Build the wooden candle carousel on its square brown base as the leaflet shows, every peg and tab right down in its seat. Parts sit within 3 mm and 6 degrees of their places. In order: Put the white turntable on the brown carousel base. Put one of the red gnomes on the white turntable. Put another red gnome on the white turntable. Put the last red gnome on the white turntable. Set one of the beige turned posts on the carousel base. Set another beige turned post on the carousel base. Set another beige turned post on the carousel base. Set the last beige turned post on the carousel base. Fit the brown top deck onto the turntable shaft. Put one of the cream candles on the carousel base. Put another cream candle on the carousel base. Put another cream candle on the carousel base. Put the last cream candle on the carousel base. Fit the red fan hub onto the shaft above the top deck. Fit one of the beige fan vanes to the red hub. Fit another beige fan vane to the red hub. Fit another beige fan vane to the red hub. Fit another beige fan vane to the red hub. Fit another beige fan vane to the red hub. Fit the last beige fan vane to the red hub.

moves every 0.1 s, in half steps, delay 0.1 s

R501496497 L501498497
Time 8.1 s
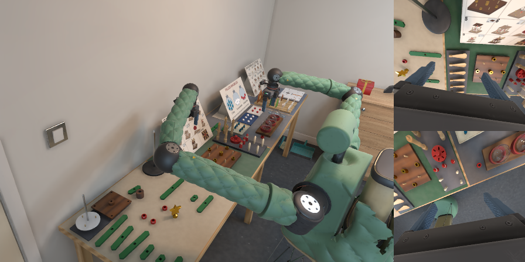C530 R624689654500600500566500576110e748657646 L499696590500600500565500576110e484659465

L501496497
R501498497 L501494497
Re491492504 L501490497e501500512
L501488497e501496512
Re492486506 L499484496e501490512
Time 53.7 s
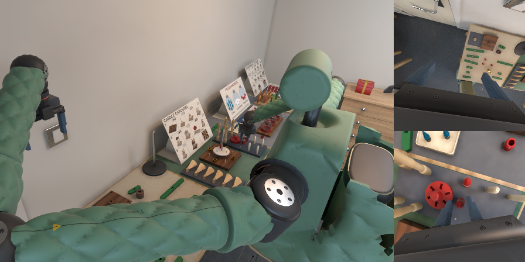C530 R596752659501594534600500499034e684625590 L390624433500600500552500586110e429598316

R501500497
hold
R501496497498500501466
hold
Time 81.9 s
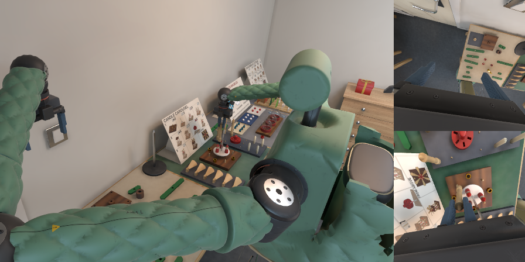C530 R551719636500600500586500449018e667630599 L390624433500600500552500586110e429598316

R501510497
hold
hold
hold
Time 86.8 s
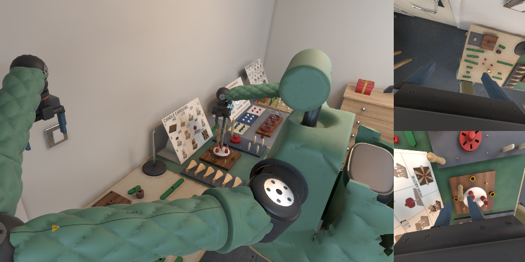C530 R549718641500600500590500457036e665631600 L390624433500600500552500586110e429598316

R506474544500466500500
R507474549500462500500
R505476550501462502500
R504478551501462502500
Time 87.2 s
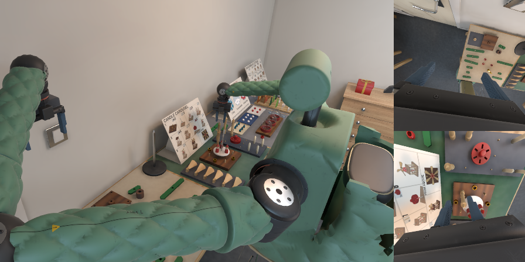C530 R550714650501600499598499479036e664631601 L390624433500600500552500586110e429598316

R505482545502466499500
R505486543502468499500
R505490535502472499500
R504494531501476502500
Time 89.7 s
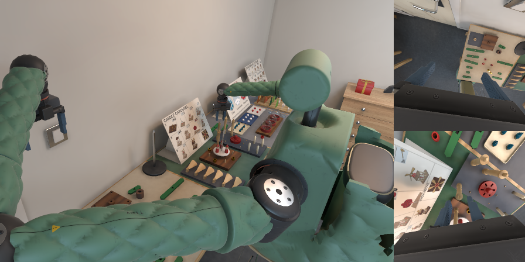C530 R552724669500600500597499525036e656634603 L390624433500600500552500586110e429598315

R501536497
R501530497
R501520497
R501514497
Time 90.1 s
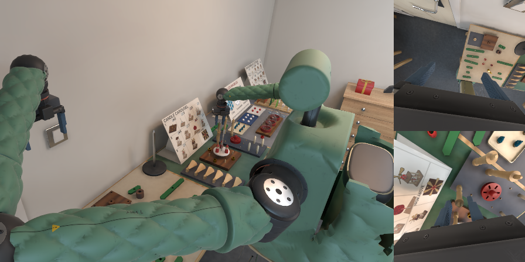C530 R552732669501600500597499525036e654637604 L390624433500600500552500586110e429598315

R502508496
R501502497
hold
R501494497498500501464
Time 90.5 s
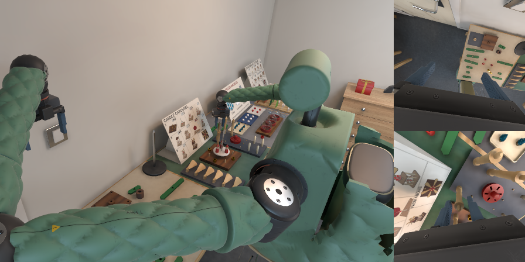C530 R552735668500600500597499525036e654637604 L390624433500600500552500586110e429598315

hold
hold
hold
hold
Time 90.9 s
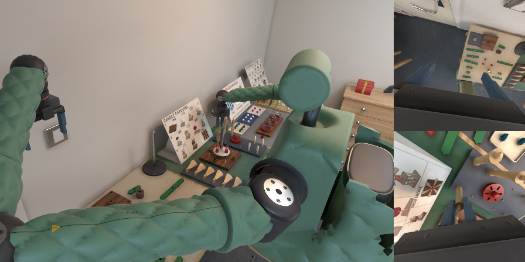C530 R552734668500600499597500525018e654637604 L390624433500600500552500586110e429598315

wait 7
R501488497
R501480497
R501474497
R501472497
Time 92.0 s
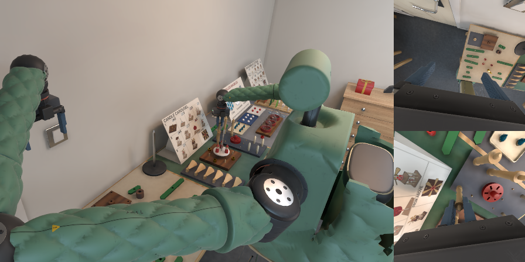C530 R552733668500600499597500525018e654637604 L390624433500600500552500586110e429598315

R501464497
R503458493
R507460483502494499500
R513468466500488500500
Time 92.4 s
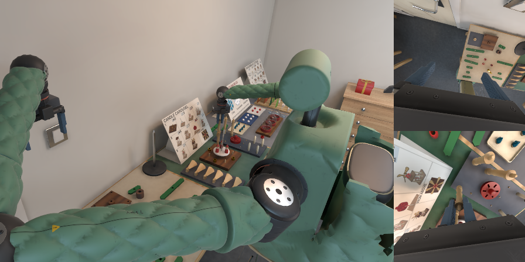C530 R552727668500600500597500525018e656635604 L390624433500600500552500586110e429598315

R521472446500482500500
R530470431500476500500
R536468412500472500500
R541466401500470500500
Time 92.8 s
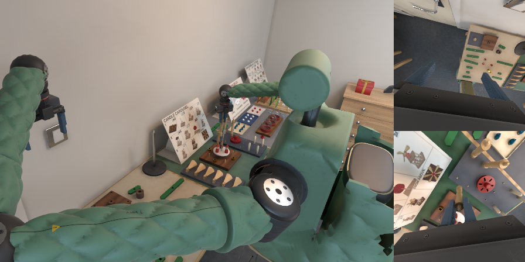C530 R557720656500600500592500539018e668630599 L390624433500600500552500586110e429598315

R541470401498470501500
R537474406497470499500
R532480417497472499500
R529484426499476498500
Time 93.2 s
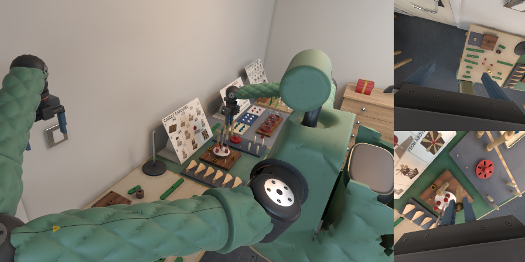C530 R564715637500600500582500558018e680625593 L390624433500600500552500586110e429598316

R524490440499482498500
R521492449500484500500
R515500463500488500500
R512508472500492500500
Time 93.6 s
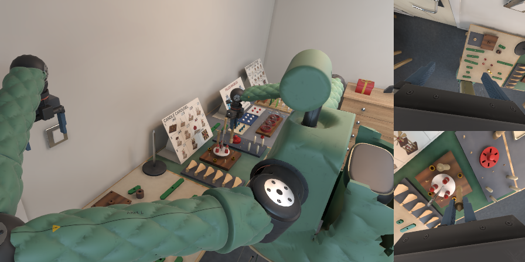C530 R569714626501600500574500567018e685622590 L390624433500600500552500586110e429598316

R506522484
R503530493
R501530497
R502522499
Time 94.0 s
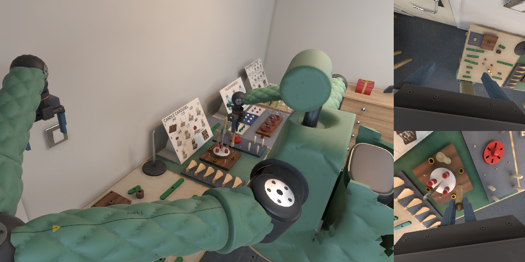C530 R570718623501600500572500570018e685622590 L390624433500600500552500586110e429598316

R501510497
hold
hold
hold
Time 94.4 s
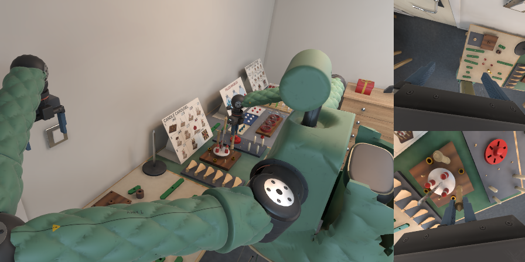C530 R570722623501600500572500570018e685622590 L390624433500600500552500586110e429598316

hold
hold
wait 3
R510504498
R519514496
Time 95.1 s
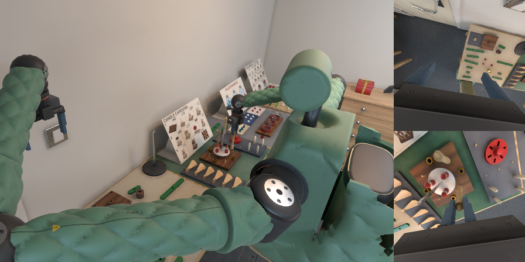C530 R570722623501600500572500570018e684622590 L390624433500600500552500586110e429598316

R518520497
R508518497
R501516497
R501512497
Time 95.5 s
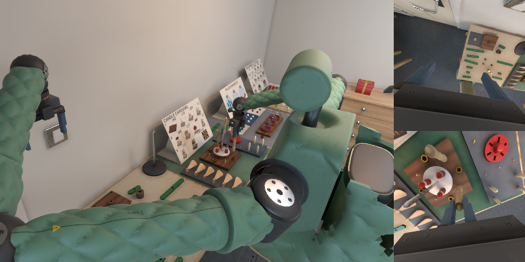C530 R573726623501600500572500570018e685622590 L390624433500600500552500586110e429598316

R501512497
R501512497
R501514497
R501514497
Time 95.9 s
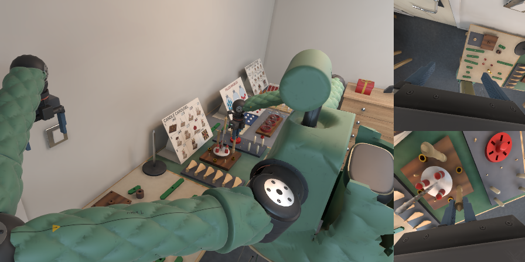C530 R573730623501600500572500570018e684623591 L390624433500600500552500586110e429598316

R502514499
R502514499
hold
hold
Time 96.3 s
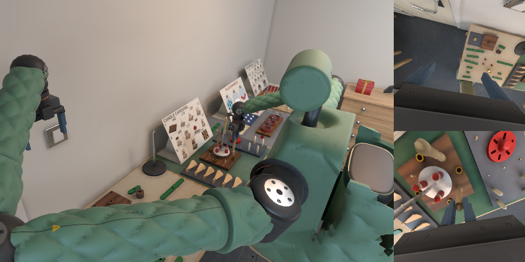C530 R573733623501600500572500570018e683624591 L390624433500600500552500586110e429598316

R501502497500500500514
hold
hold
R501496497
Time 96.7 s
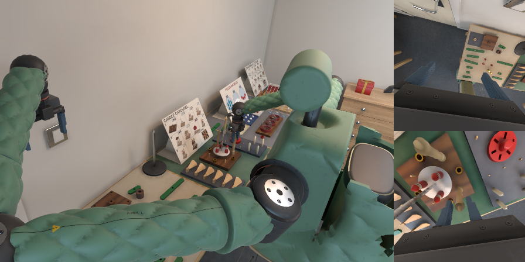C530 R573734623501600500572500570032e683624591 L390624433500600500552500586110e429598316

hold
hold
hold
hold
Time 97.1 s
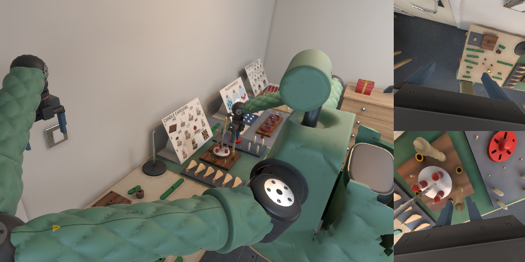C530 R573733623501600500572500570032e683624591 L390624433500600500552500586110e429598316

hold
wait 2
R501478497
R501458497
R502444499
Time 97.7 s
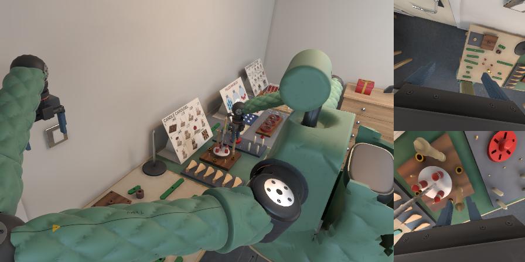C530 R573733623501600500572500570032e683624591 L390624433500600500552500586110e429598316

R502446499500502500500e507502495 Le494502512
R501452509500506500500
R502462523500514500504
R504472541500524500500
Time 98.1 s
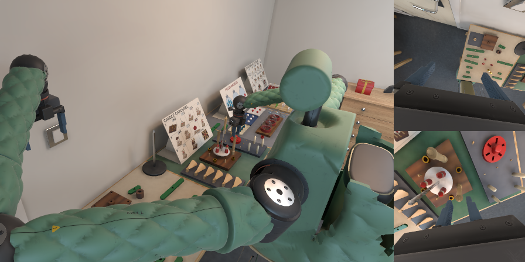C530 R573722624500600500573500568032e686622589 L390624433500600500552500586110e429599316

R504478555500532500500
R507480566500536500500
R507482570500538500500
R507484573500538500500
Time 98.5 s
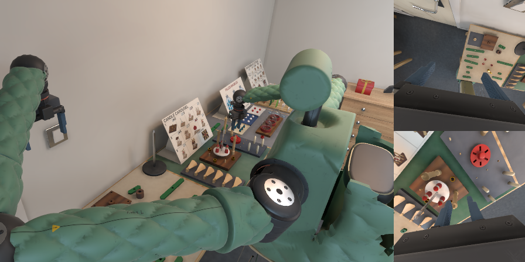C530 R574718635500600499585500552036e685622590 L390624433500600500552500586110e429599316

R505484574501538502500
R507484578503538501500
R507486578502538499500
R506488576502538499500
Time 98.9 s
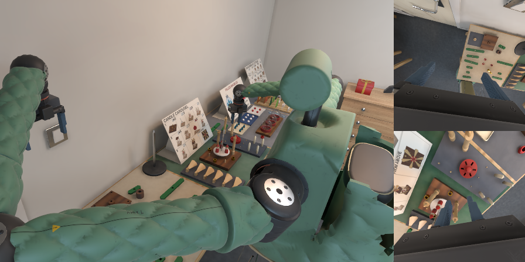C530 R575716651500600499596500527036e682624592 L390624433500600500552500586110e429599316

R505488574503536501500
R507490570501536502500
R507490566500534500500
R507492559502530499500
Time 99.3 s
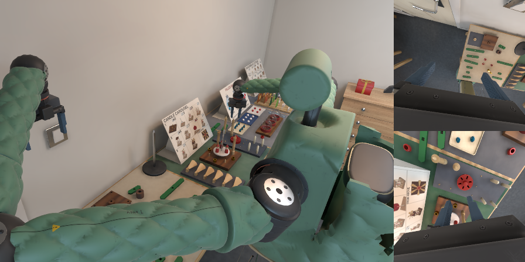C530 R576714667500600500600500500036e676626595 L390624433500600500552500586110e429599316

R503494549502526499500
R504496541503522501500
R504496534503518501500
R504500527502514499500
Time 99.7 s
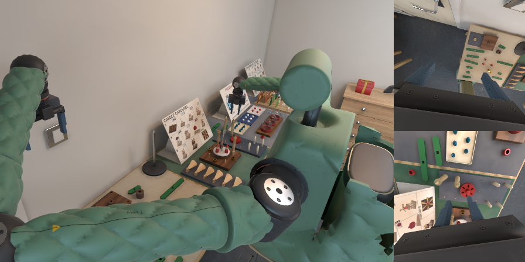C530 R577714678500600500598500481036e671628598 L390624433500600500552500586110e429599316

R502504520500510500500
R502516513
R502526503
R501528497
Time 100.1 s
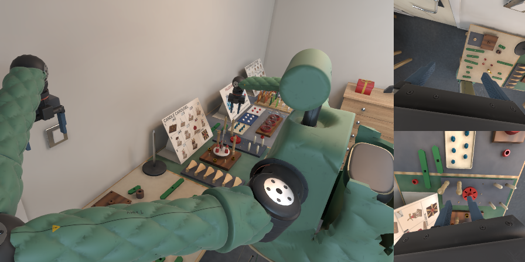C530 R577715683500600500596500473036e668630599 L390624433500600500552500586110e429599315

R502520496
R501508497
R501500497
hold
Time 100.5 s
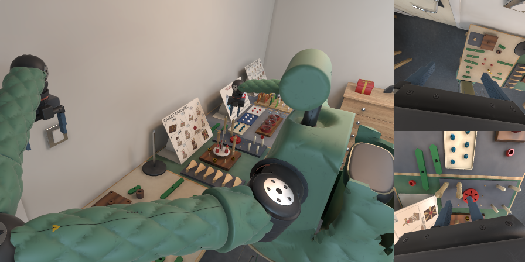C530 R577721683500600500596500473036e667631599 L390624433500600500552500586110e429599315

hold
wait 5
R501512497
R501528497
R501538497
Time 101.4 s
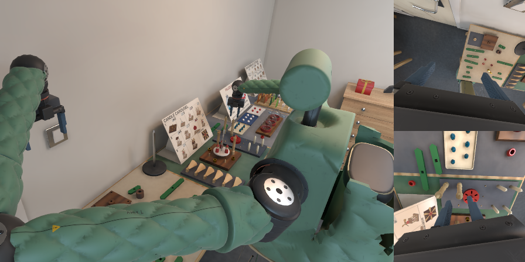C530 R577724683500600500596500473036e666632600 L390624433500600500552500586110e429599315

R501538497
R501532497
R501528497
R501520497
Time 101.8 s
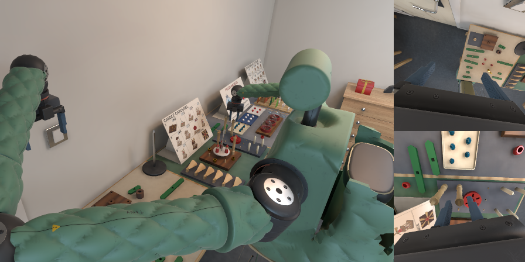C530 R577731684500600500596500473036e664633600 L390624433500600500552500586110e429599316

R499518496
R501506497
hold
hold
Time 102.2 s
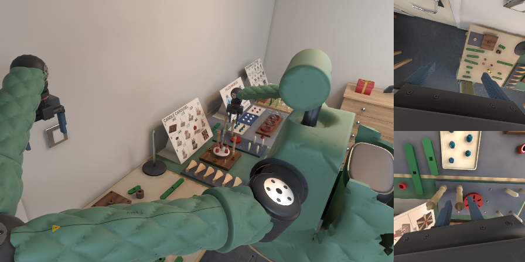C530 R577735683500600500596500473036e663634601 L390624433500600500552500586110e429599315

R501496497500500500464
hold
hold
hold
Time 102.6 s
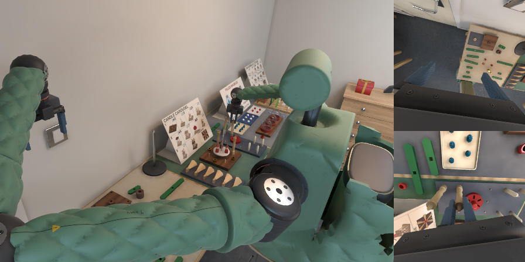C530 R577735683500600500596500473018e663634601 L390624433500600500552500586110e429599315

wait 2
R502488496
R502480496
R502474499
R501472497
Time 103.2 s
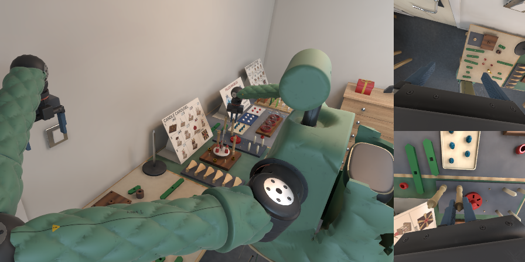C530 R577733683500600500596500473018e664634600 L390624433500600500552500586110e429599315

R501458497
R501442497
R501420497
R501402497
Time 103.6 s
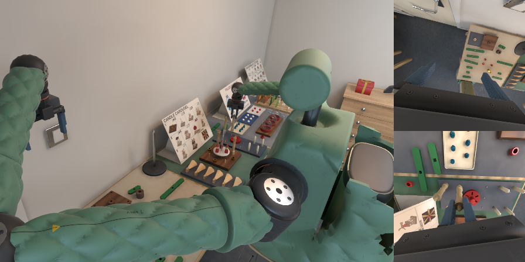C530 R577724683500600500596500473018e666632600 L390624433500600500552500586110e429599315

R502392496
R499394496
R499406496
R494420487500502500500
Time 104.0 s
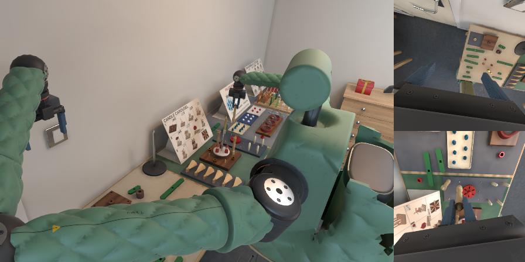C530 R577703683500600500596500473018e670628598 L390624433500600500552500586110e429599315

R479438463500504500500
R464456437500508500500
R452472416500510500500
R445480407500510500500
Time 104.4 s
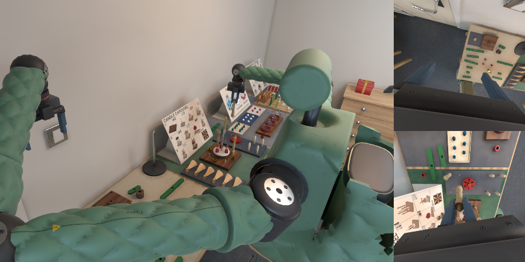C530 R572692675500600500595500470018e672626597 L390624433500600500552500586110e429599316

R442486399500510500500
R441494397498512501500
R441498400498512501500
R442502402498510501500
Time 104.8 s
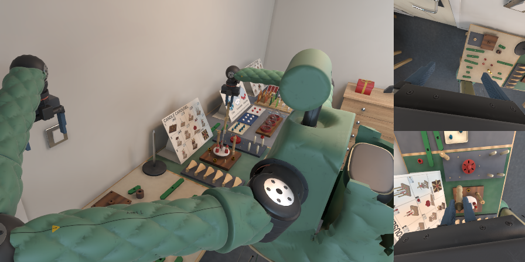C530 R560690655500600500593500462018e673626597 L390624433500600500552500586110e429599316

R441506400500510500500
R442512402500510500500e464510518 Le495500513
R445516407497510499500
R445520407498510501500
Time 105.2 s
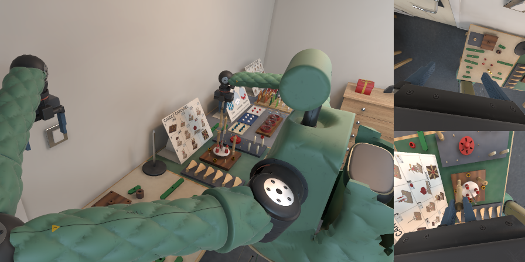C530 R548693636500600500590500456018e670627598 L390624433500600500552500586110e429599316

R451526415500508500500
R461528432500508500500
R471530447498506501500
R479534459498504501500
